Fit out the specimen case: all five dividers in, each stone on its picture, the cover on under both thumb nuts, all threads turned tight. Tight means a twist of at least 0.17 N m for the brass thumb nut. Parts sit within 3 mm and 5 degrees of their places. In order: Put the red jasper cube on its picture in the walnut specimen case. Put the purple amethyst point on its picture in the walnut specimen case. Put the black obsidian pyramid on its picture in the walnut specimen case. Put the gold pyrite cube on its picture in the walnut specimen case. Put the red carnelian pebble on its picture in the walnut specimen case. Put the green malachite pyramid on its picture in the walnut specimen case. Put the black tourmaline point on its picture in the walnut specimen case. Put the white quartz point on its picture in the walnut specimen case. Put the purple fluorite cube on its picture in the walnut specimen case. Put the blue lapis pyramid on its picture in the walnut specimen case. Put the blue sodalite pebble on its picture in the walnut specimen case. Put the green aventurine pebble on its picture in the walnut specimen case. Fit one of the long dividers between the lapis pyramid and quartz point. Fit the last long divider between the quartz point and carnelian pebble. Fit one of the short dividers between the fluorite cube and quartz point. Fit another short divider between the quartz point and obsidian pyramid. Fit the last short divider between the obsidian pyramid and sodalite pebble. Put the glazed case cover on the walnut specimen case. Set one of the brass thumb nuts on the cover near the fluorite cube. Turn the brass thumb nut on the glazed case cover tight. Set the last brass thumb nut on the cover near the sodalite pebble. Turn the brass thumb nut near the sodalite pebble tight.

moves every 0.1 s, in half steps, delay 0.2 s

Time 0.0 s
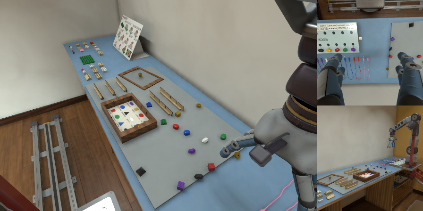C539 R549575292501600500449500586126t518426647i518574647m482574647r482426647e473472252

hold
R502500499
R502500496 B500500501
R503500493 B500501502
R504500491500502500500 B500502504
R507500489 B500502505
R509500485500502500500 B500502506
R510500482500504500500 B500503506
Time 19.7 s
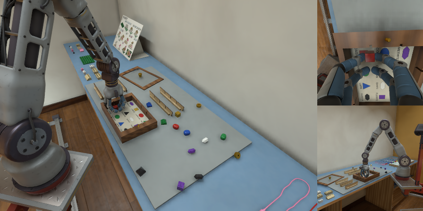C539 R444649429500600500585500553018t518483647i518517646m482510644r482492644e425504387

hold
Rt500504499i500494498
Rt500501500i500498500
Rt500499500i500501500
Rm500501500r500499500
Rt500499500i500501500m500502500r500498500
Rt500499500i500501500
Rt500497500i500503500m500504500r500496500
hold
Rm500505501r500493501
Rm500505502r500492502
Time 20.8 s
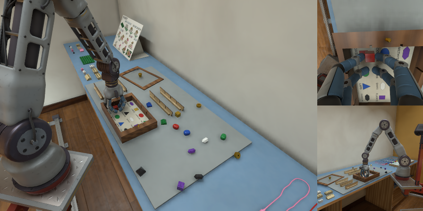C539 R444649429500600500585500553024t518480647i518520647m482513644r482489644e425504387

Rm500505502r500493502
Rm500504502r500495501
Rm500503501
hold
hold
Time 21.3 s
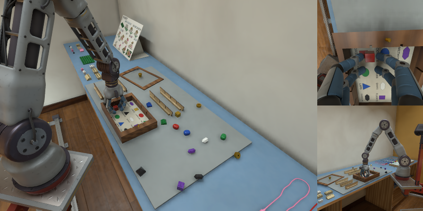C539 R444649429500600500585500553026t518479647i518521647m482520646r482480646e425504387

R500492500
R500482500
R500472500
R500466500
R500468500
R500478500
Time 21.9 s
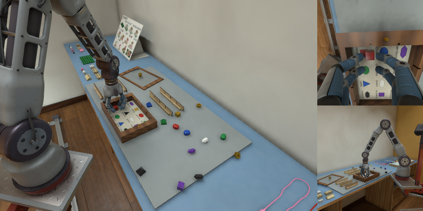C539 R444645429500600500585500553026t518479647i518521647m482520646r482479646e423502383

R500490500
hold
hold
hold
R507502507504522507500t500504500i500496500m500497500r500502500
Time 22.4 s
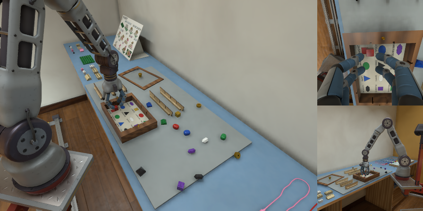C539 R444641429500600500585500553026t518479647i518521647m482520646r482479646e422500381

R513504513508548514500t500506500i500495500m500495500r500504500
R516504514509564518500i500495500
R513504513508570521500t500506500i500495500m500495500r500504500
R513506513507574522500t500506500i500495500m500495500r500504500
R513504513507574522500t500505500i500495500m500495500r500504500
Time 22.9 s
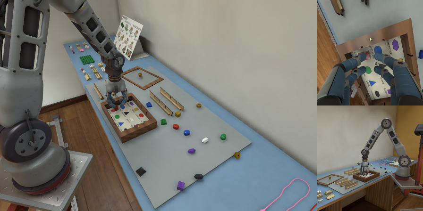C539 R447641432489599509599510513015t518485647i518516647m482516646r482483646e427502381

R513504513508572524500i500495500m500495500r500504500
R512504511506572525500r500504500
R512506511503572524500t500501500i500499500m500499500r500501500
R512508511503572524500t500504498i500495497m500495498r500504498
R509516511498566520500t500501500i500499500m500499500r500502500
